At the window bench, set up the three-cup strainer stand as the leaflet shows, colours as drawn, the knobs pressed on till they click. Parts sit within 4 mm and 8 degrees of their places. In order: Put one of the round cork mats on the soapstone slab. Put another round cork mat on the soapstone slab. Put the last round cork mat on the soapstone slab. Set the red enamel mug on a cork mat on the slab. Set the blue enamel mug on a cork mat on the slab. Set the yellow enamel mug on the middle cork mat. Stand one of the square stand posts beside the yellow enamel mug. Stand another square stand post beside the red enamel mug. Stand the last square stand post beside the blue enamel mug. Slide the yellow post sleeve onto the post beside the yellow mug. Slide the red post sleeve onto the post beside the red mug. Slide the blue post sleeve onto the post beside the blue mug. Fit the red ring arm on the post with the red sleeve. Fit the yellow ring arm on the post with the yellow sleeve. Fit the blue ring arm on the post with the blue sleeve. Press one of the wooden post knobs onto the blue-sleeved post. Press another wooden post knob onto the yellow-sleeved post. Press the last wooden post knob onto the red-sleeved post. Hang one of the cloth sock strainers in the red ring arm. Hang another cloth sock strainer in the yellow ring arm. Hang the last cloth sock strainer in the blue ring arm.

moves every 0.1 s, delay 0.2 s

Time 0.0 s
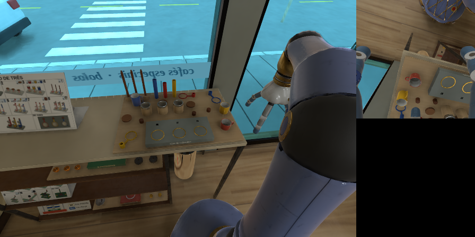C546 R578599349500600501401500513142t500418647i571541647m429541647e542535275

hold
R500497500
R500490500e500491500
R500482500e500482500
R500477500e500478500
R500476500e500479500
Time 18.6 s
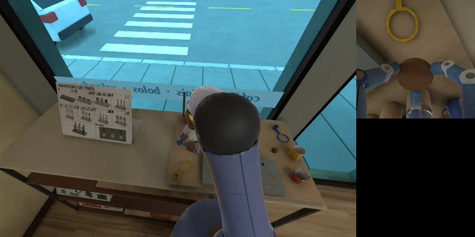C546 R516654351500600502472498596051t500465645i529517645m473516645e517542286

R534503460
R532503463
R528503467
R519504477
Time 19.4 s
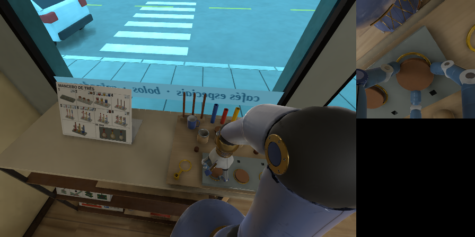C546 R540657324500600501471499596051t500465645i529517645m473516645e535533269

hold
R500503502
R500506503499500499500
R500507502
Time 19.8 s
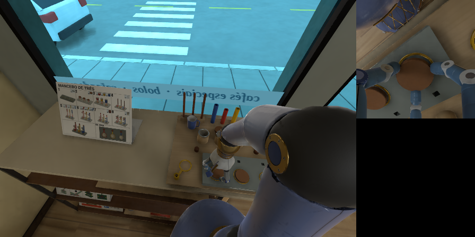C546 R541657323500600501472499596051t500465645i529517645m473516645e535533269

R500506501
hold
hold
hold
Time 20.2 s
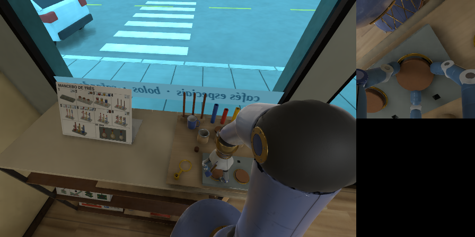C546 R541660324501600500472501596051t500465645i529517645m473516645e532534273

Rt500512497i485492495m514492495
Rt500499500i499500500m501500500
Ri501500500m499500500
Rt500499500i501501500m499501500
Rt500499500i501501500m499501500
Rt500498500i502501500m498501500
Rt500493500i506503500m492504500
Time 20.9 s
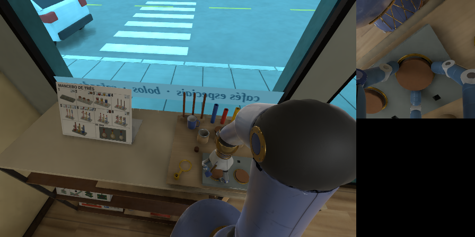C546 R541660324501600500472500596056t500462646i531518645m471517646e532535273

R500498500t500494501i506503501m493504501
R500491500t500497501m494503501
R500483501
R502477506500503500500
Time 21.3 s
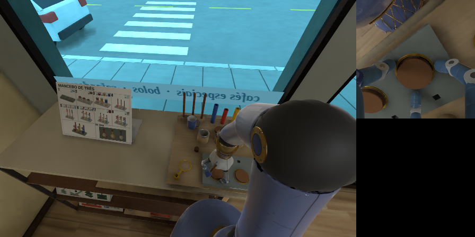C546 R541659324501600500472500596068t500456646i536521646m464521646e532534272

R504475513500508500500
R507482525500515500500
R510491535500520500500t500499500
R512496543500524500500e474511537
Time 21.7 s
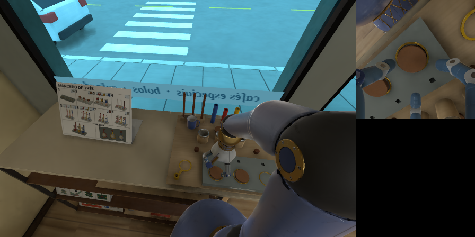C546 R542649328501600500480500598070t500457647i537521646m463521647e536533267

R513497547501527500500
R513497549501528500500
R514498550501529500500
R514498550501529500500
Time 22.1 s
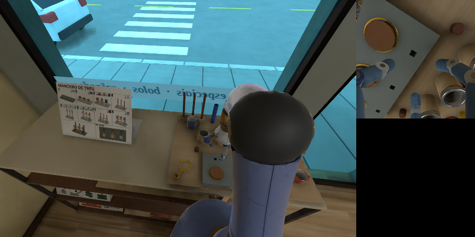C546 R547647347501600499518500598070t500456647i537521646m463522647e527538281

R514498549502528500500
R514498549502528500500
R514500549502528500500
R513507546501527500500e500535538
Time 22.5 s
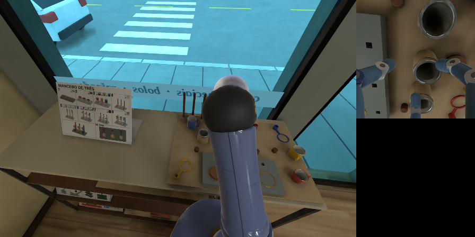C546 R553646368500600499557500582070t500456647i537521646m463522647e522548300

R511515541501524500500
R508525531502518499500
R506531520502511499500
R504527511502506500500
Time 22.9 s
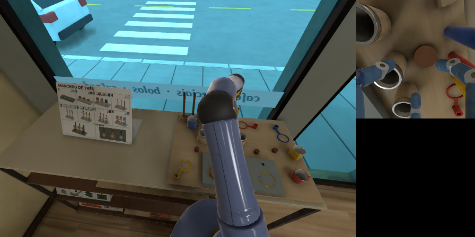C546 R558651387500600499584500555070t500456647i537521646m463522647e523563316

R502520504
R501511501
hold
R500500500500500500500
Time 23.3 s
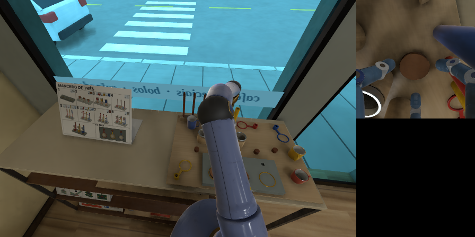C546 R559662391500600500588500548070t500456647i537521646m463522647e524571323

hold
hold
R498508499t500503500i498499500m502498500
R497516499i496498500m504498500
R498519499t500511498i487492497m513492497
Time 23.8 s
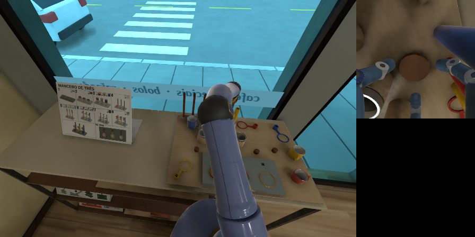C546 R559662391500600501588500548070t500456647i537521646m463522647e524572323

R500517499t500502500i498499500m502499500
R500510499
Ri505503501m495503501
Ri505503502m494503502
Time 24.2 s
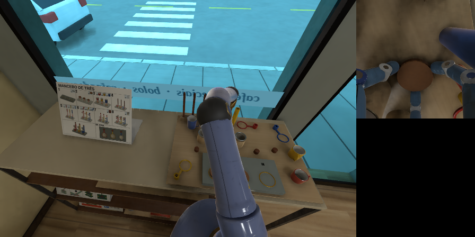C546 R558668391500600501588500548055t500463645i530518645m470517645e524574325

Rt500496502i506503502m493504502
Rt500497502i501500502m496502502
R500507500t500498501i498499501m498501501
Ri497498501
Rt500509498i489494497m511494497
Rt500520494i476487491m524487491
Rt500528489i467481482m533481483
Rt500527490i470482484m530482484
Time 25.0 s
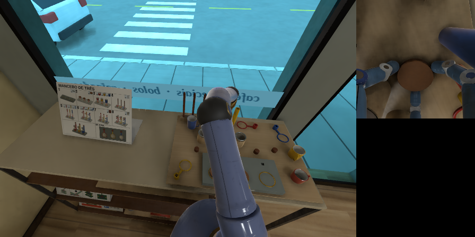C546 R558668392500600501588500548056t500463646i531518646m469518646e524574325

Ri471483485m529483485
Rt500525491i472484486m529483486
hold
R501506501t500524492i473484487m528483487
R501503501
R501498501
R501490500
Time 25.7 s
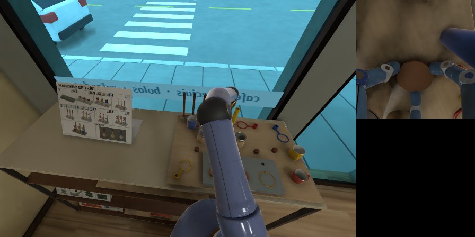C546 R558668391500600500588500548051t500465645i528516645m472516645e524574325

R500480500t500521493i476486490m524485489
R500468499e498489492
R502458497t500520493i477486490e498484489
R505455489m523485489
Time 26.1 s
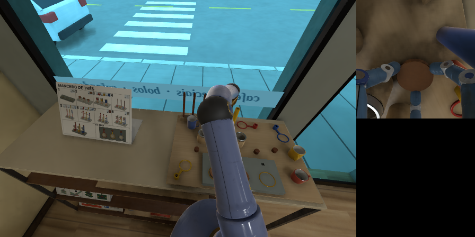C546 R558662391500600501588500548051t500465646i528516645m472517645e524572323

R509458480
R515471469
R520484460
R522496456i478487490m522485490
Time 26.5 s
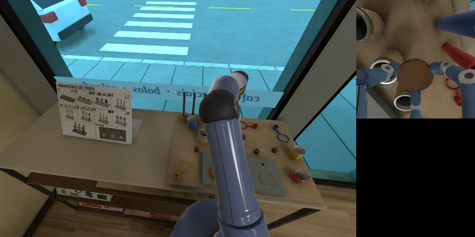C546 R561644385500600501588499548051t500465646i528516645m472517645e523563316

R522505454
R522510454
R522512453e506486482
R522512453
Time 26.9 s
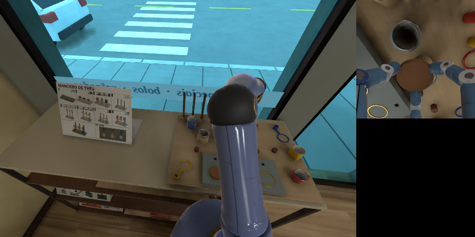C546 R571644366500600501588499548051t500465646i528516645m471516645e526551305

R522511454
R522511454
R522511454
R521511455
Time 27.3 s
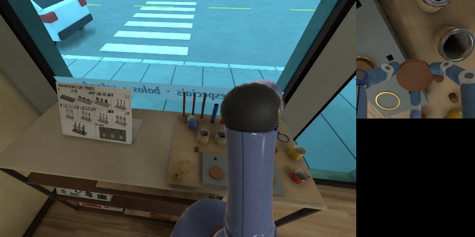C546 R580648346500600501588499548051t500465646i528516645m471516645e530545297

R522511455500500500500
R520510458
R517509462e511497494
R512508474
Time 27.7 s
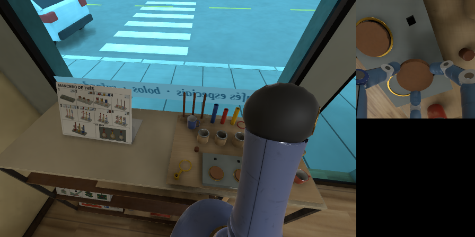C546 R591654324500600502588499548051t500465646i528516645m471516645e538540288

R508508485
R504505493
hold
hold
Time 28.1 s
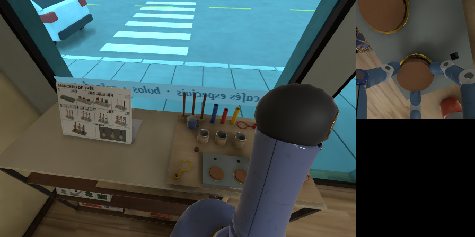C546 R595657316500600502588499548051t500465646i528516645m471516645e541539288

hold
R501503502499500500500
R502506503
R502507502499500500500
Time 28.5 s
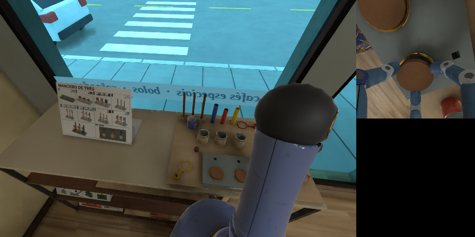C546 R595657316500600501588499548051t500465646i528516645m471516645e541540288

R501506500
R500503500
hold
hold
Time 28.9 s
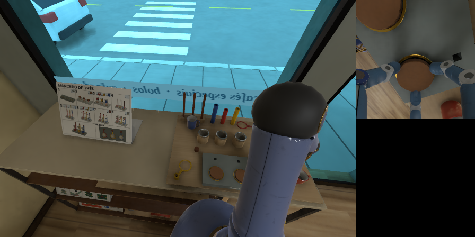C546 R596660317500600500588500548051t500465646i528516645m471516645e542541292

R500500500t500515496i483489494m517488493
Rt500505499i494496499m506496499
Rt500499500i501500500m499500500
Ri501501500m499501500
Rt500499500i502501500m499501500
Rt500498500i502501500m499501500
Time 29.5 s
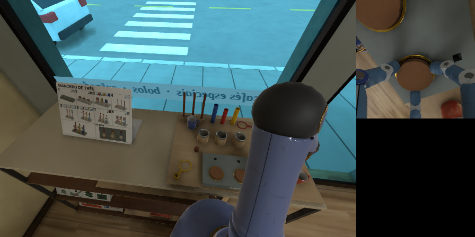C546 R596660317500600500588500548053t500464646i529516646m470517646e542541292

Rt500496500i505503500m496503500
R500498500t500495500m495503500
R500491500t500497500
R501484500i502501500
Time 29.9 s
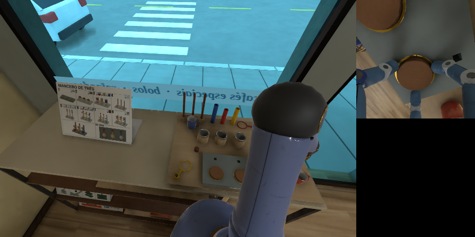C546 R596660317500600500588500548059t500461646i532518646m468518646e542542292

R509485500
R519489502i501501501m499500501
R532494503
R542497503
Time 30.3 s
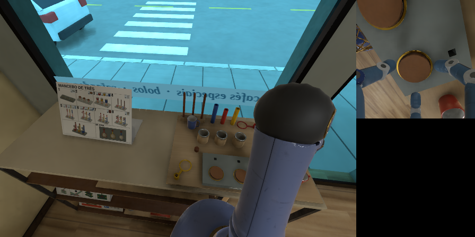C546 R597655317501600500588500548066t500458646i535520646m464521646e541540289

R548499504
R549498504
R546498503501500499500e527518518
R540499503
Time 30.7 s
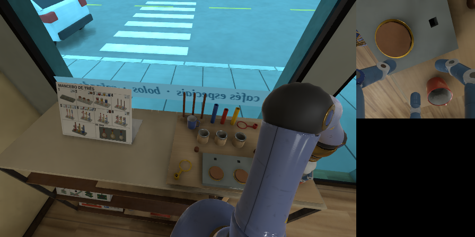C546 R614653318500600499588500548068t500458646i536521647m464521647e550545297

R528502502
R517504501
hold
hold
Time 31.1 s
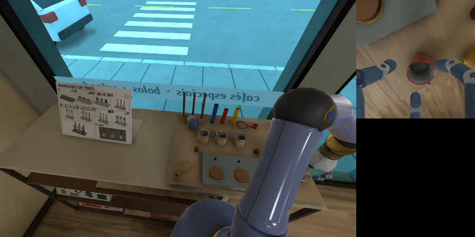C546 R631653320500600500588500548068t500458646i536521647m464521647e561552303

R500500500
hold
R500501500i499499500m501500500
R500508502
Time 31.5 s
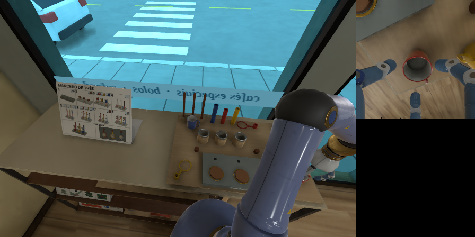C546 R633654320501600500588499548068t500458646i536521647m464521647e562553304

R501516503
R501520502
R500518500
R500510500
